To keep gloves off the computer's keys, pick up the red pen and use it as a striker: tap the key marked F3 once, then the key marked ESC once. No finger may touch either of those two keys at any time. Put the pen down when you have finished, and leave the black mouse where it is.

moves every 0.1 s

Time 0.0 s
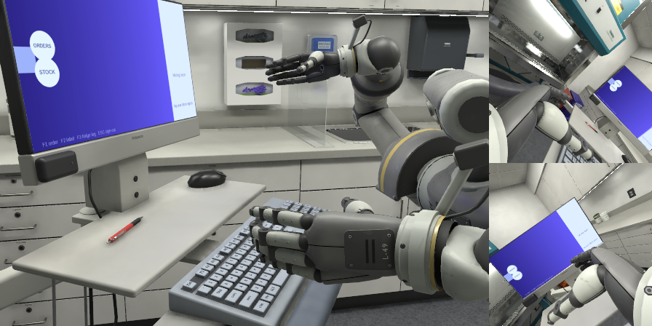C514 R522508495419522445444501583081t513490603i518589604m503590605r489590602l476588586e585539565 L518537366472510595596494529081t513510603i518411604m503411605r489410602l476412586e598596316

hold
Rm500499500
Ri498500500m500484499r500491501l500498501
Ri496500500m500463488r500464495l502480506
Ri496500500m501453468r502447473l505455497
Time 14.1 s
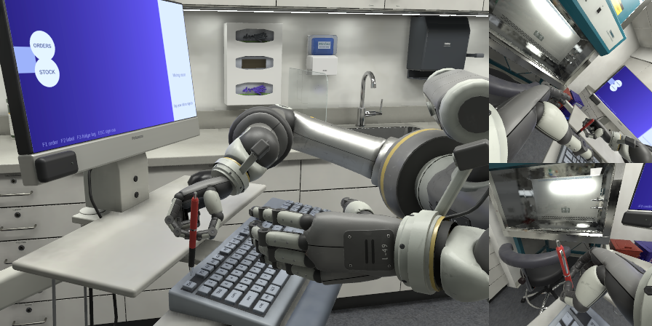C514 R483566413497573432401488491002t515528590i516546591m505538554r492535548l482535544e521541523 L517537366472510595596494529081t513510603i518411604m503411605r489410602l476412586e598596316

hold
hold
R500505501
R500509501
R499509501
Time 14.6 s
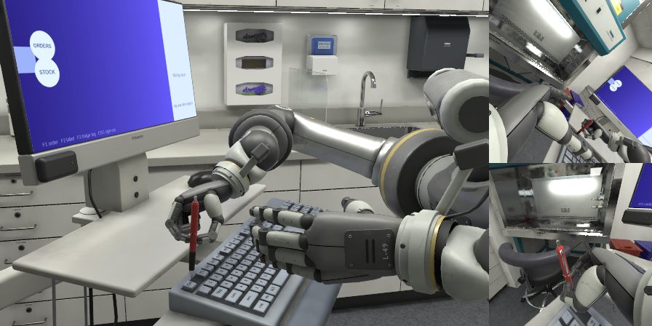C514 R483568413497573432401488491002t515528590i516546591m505538554r492535548l482535544e521542523 L518537366472510595596495529081t513510603i518411604m503411605r489410602l476412586e598596316

R499506500
R500505500
R500504500
R500503500
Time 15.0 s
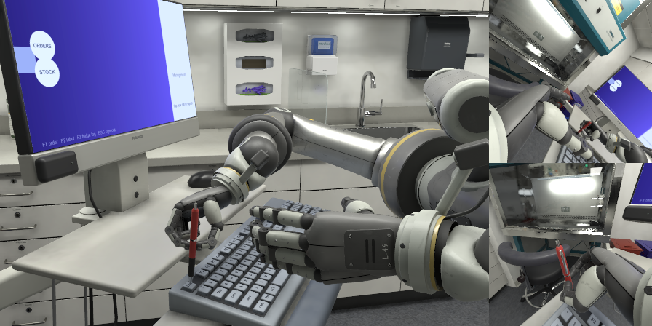C514 R483570413497573432401488491002t515528590i516546591m505538554r492535548l482535544e521543523 L518537366472510595596495529081t513510603i518411604m503411605r489410602l476412586e598596316

R500501500
R500497500
R500494500
R501490499
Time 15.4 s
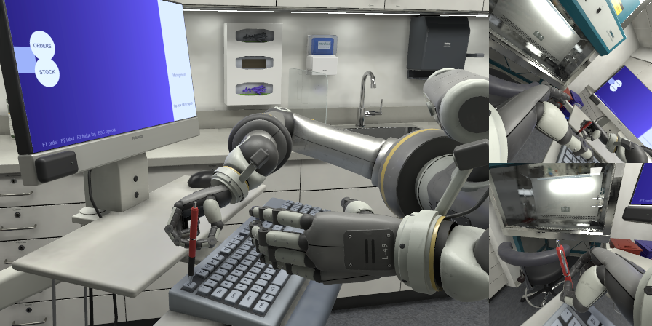C514 R483569413497573432401488491002t515528590i516546591m505538554r492535548l482535544e521543523 L517537366472510595596494529081t513510603i518411604m503411605r489410602l476412586e598596316

R502489499
R501492500
R500497500
hold
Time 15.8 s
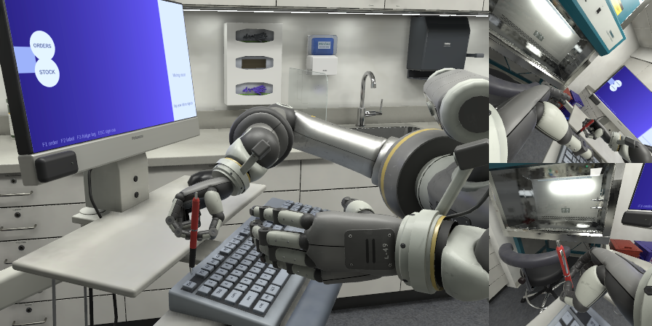C514 R483566413497573432401488491002t515528590i516546591m505538554r492535548l482535544e522541523 L517537366472510595596495529081t513510603i518411604m503411605r489410602l476412586e598596316

hold
R500495501501501500500e500500500
R498490503503501500500
R495489507506500500500
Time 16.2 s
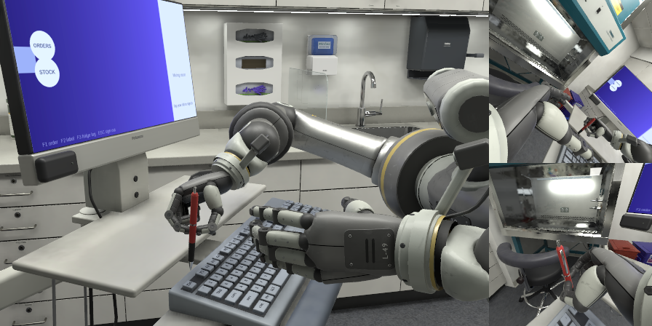C514 R482563414497575434401489491002t515528590i516546591m505538554r492535548l482535544e522540523 L518537366472510595596495529081t513510603i518411604m503411605r489410602l476412586e598596316

R493490510509500501500
R490492514513501501500
R489494516515501501500t500505497i500497499
R488496518516501501500
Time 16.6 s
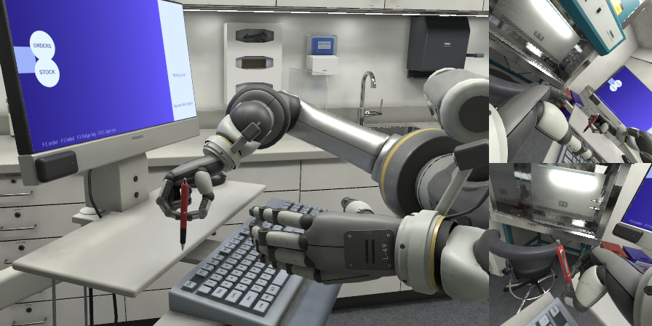C514 R478561420495586450401489490002t515528590i515547592m505538554r492535548l482535544e524533522 L517537366472510595596494529081t513510603i518411604m503411605r489410602l476412586e598596316

R486499520517501501500e501491495
R485500521518501500500
R486503521518501500500
R486504521518501501500
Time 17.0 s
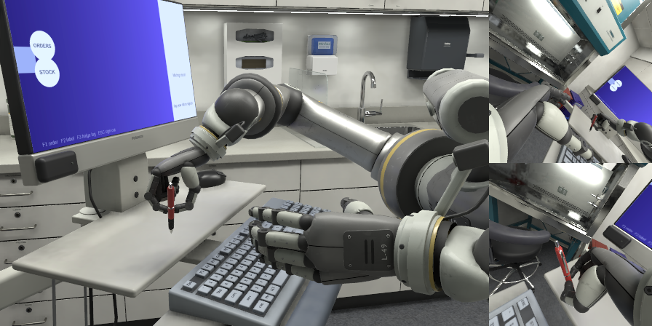C514 R472562430494596474401491489001t514528590i515547592m505538554r492535548l482535544e524529520 L517537366472510595596494529081t513510603i518411604m503411605r489410602l476412586e598596316

R486505521518500501500
R484507522518500501500t501504498
R484509523518501501500e498497493
R484510524518501501500e497499493
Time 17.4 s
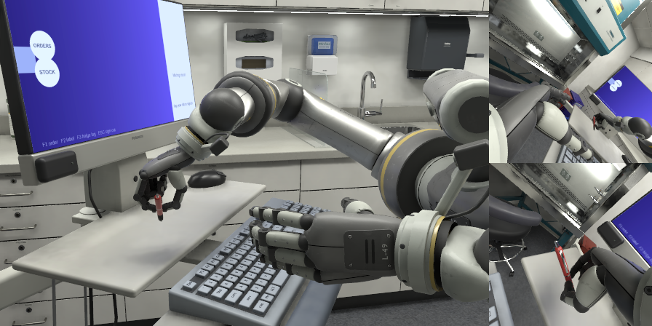C514 R465565441493600500401493487001t514528590i515547592m505538554r492535548l482535544e524526517 L517537366472510595596494529081t513510603i518411604m503411605r489410602l476412586e598596316

R484511524518501501500i501496498e497499492
R484511525518501501500e498498493
R484513525518501501500e497500493
R483516526518501501500e496502493
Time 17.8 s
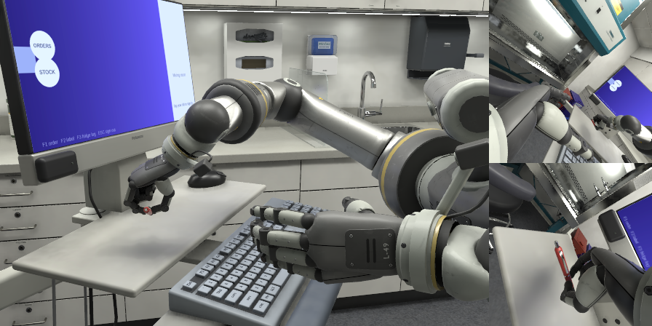C514 R458570452491596526401495487001t514528590i516547592m505538554r492535548l482535544e523526515 L518537366472510595596494529081t513510603i518411604m503411605r489410602l476412586e598596316

R481517527518501501500e496503494
R481517528518501501500e496504494
R481519528517501501500e493512496
R481520526515501501500e492517498
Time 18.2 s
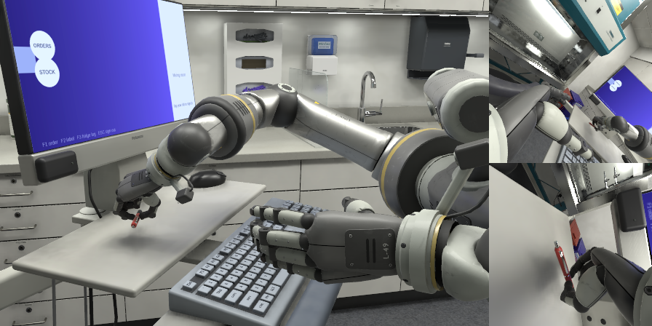C514 R450578465491586550401497487001t514528590i516547592m505538554r492535548l482535544e521529512 L518537366472510595596495529081t513510603i518411604m503411605r489410602l476412586e598596316

R483521523513501501500e493515498
R486516517509500501500e496509498
R491512511506500501500
R494509507
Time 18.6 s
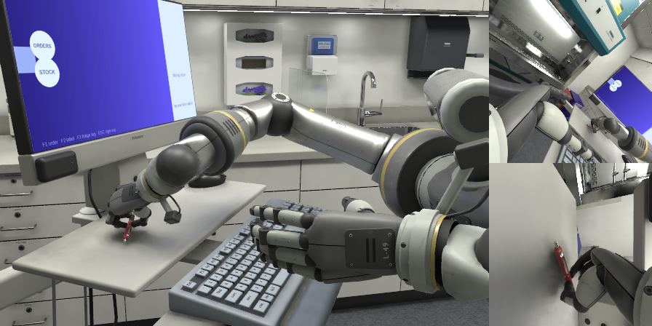C514 R445584472490579560401497487001t514528590i516547592m505538554r492535548l482535544e519534511 L518537366472510595596495529081t513510603i518411604m503411605r489410602l476412586e598595316

R495507503501500500500
R497504502501500500500
R499502501
hold
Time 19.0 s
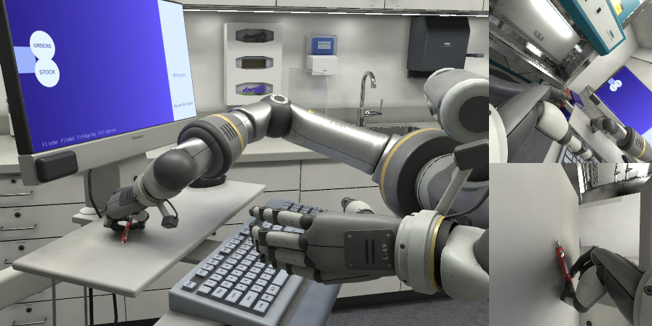C514 R444585473490579561401497487001t514528590i516547592m505538554r492535548l482535544e518534511 L518537366472510595596494529081t513510603i518411604m503411605r489410602l476412586e598596316

hold
hold
R500501499t500502499i500498499
Rt500501500i500500501
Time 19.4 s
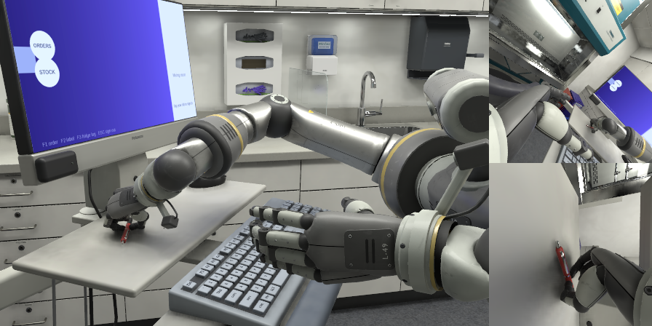C514 R444586472490579561401497487002t514528590i516547592m505538554r492535548l482535544e518534511 L518537366472510595596495529081t513510603i518411604m503411605r489410602l476412586e598596316

R499500498t500499500i500501500
hold
R500498499t500499500i500502500
R501495498499500500500t500498500i500502500
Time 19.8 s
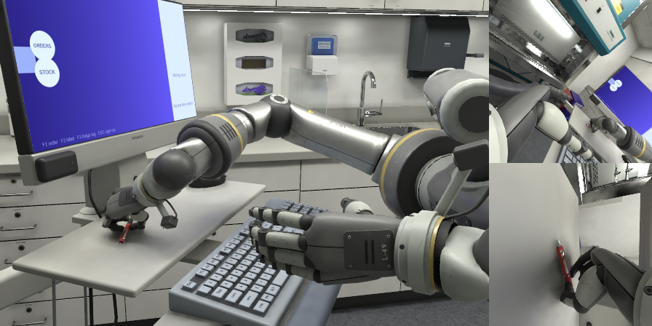C514 R443585472490579561401498487004t514527590i516548592m505538554r492535548l482535544e518534510 L517537366472510595596494529081t513510603i518411604m503411605r489410602l476412586e598596316

R503489495498500501500t500495500i499506500
R506484492497499502500t500492501i499510500m500499504r500500501l500498502
R510480489494498505500t499490500i498512500m500500505r500497503l501498503e506493509
R514477488491498507500t499490501i498511500m500500505r500499505l500499504e508493514
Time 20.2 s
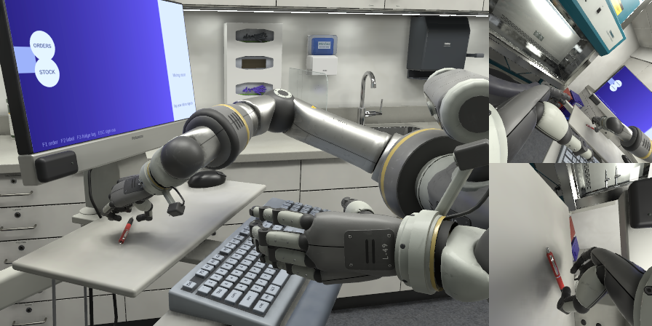C514 R447578468485582555401492486019t514517590i514560592m505537558r492534550l482533546e520532512 L517537366472510595596495529081t513510603i518411604m503411605r489410602l476412586e598596316

R519476488489498508500t499490501i498511499m500500505l500500503e510492517
R523476487487497509500t499489505i499511502r500500503l500500502e512492520
R527476485486497509500t500489509i500510506r500500502e512494520
R530476484487497509500t500489511i500511510r500500502l500500501e512493517
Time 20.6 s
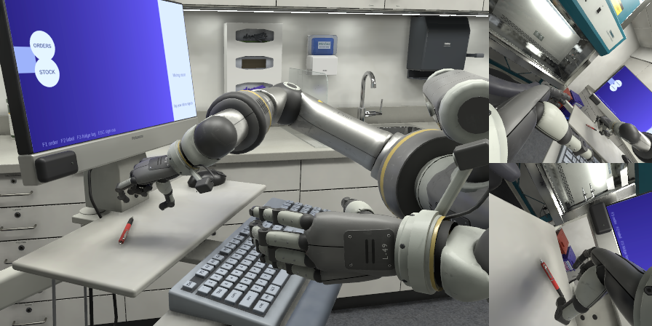C514 R456568461472588538404476485039t513503598i513574596m505537562r492534554l482533548e524529520 L517537366472510595596494529081t513510603i518411604m503411605r489410602l476412586e598596316

R529479483490497507500t501489509i500509511l500500502e509493510
R526482484494498505500t500490504i500508507e506492503
R519488487497500502500t500492500i500506502e502494498
R513492490i500506499
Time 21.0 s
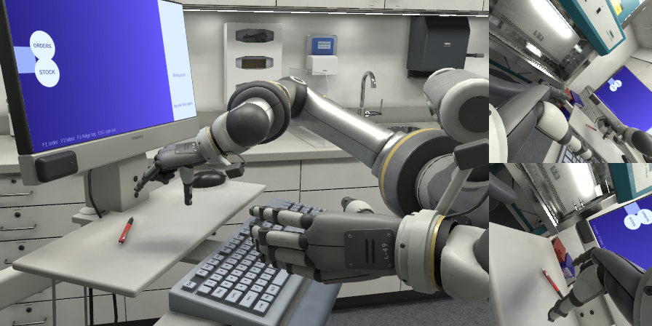C514 R466561455465589530406468485058t513491604i513585605m505537562r492534555l482533550e527525522 L518537366472510595596495529081t513510603i518411604m503411605r489410602l476412586e598596316

R506497495499500500500
hold
R500500501
hold
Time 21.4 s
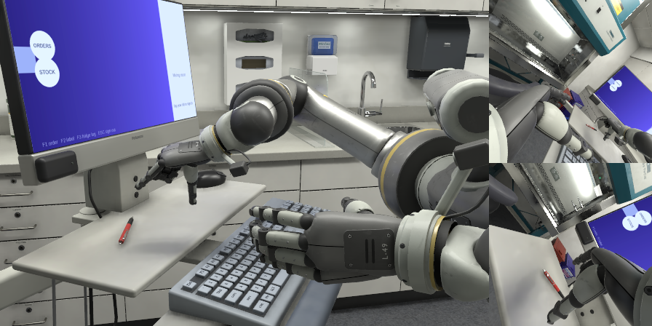C514 R467561454465589529406468485061t513490603i512589604m505537562r492534555l482533550e527525522 L517537366472510595596494529081t513510603i518411604m503411605r489410602l476412586e598596316

hold
hold
hold
hold
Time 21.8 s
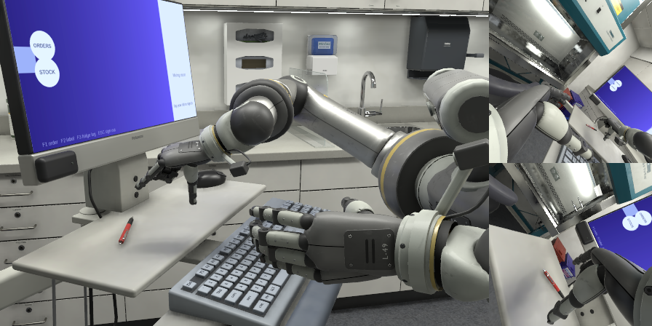C514 R467561454465589529406468485061t513490603i512589604m505537562r492534555l482533550e527525522 L517537366472510595596495529081t513510603i518411604m503411605r489410602l476412586e598596316

hold
hold
hold
hold
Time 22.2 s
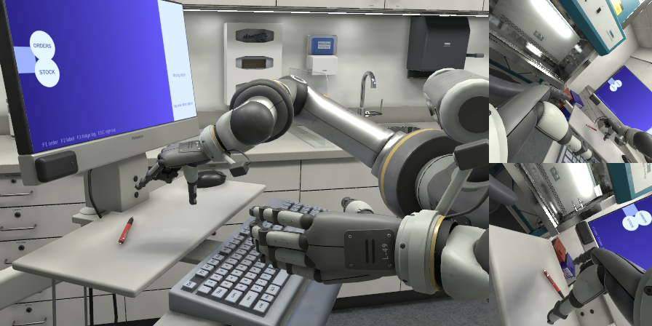C514 R467561454465589529406468485061t513490603i512589604m505537562r492534555l482533550e527525522 L517537366472510595596495529081t513510603i518411604m503411605r489410602l476412586e598596316

done
